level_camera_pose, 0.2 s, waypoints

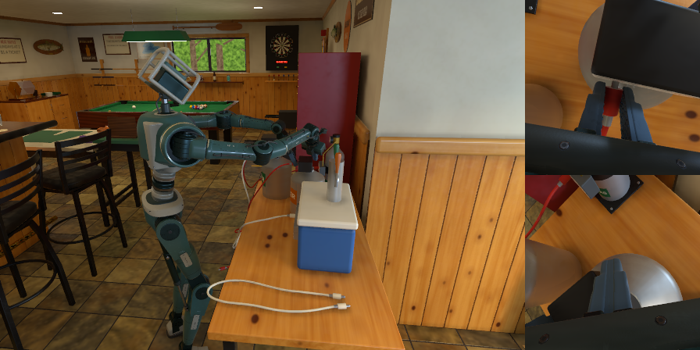R 269 512 1583, 23 81 54, 81 15 -57, 0. L 166 542 1590, 43 90 -6, -14 0 -99, 18. Base. Camera 1605, 0 36 93, 100 1 0
R567628646523581554581515443000 L542635648543590494486500401018 B500500500

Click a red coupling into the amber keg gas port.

L541635647543590494485500401000
